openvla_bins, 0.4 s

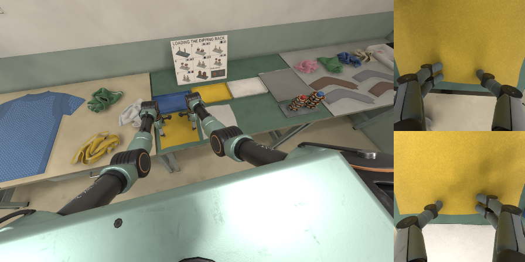R -32 -49 886, -5 49 87, -24 -85 46, 61, tips 0 -40 145, 12 39 147, -12 38 146. L -221 -7 862, 5 46 88, 24 85 -46, 62, tips 0 40 145, 12 -39 147, -12 -38 146. Base. Camera 769, 0 -48 -88

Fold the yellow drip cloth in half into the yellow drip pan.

128 128 128 128 128 128 80 128 140 126 128 119 126 128 117 127 128 128 128 128 128 128 76 128 115 126 128 138 126 128 139 127 128 128 128
